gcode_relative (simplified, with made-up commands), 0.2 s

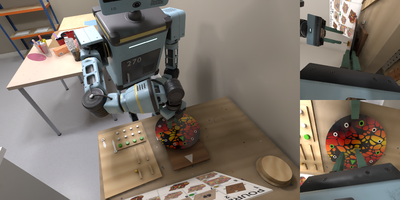R 515 -72 86, 1 1 -100, -12 99 0, 33. L 413 -47 34, 100 -8 0, 0 -1 -100, 6. Base. Camera 873 -361 685, -65 33 -69, 51 85 -8

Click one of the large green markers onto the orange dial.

T1 G91 G1 X-8.3 Y-20.8 Z0.6 A-0.5 B0.1 C22.4 S30.6
T2 G91 G1 X0.0 Y0.0 Z0.0 A0.0 B0.0 C0.0 S0.0
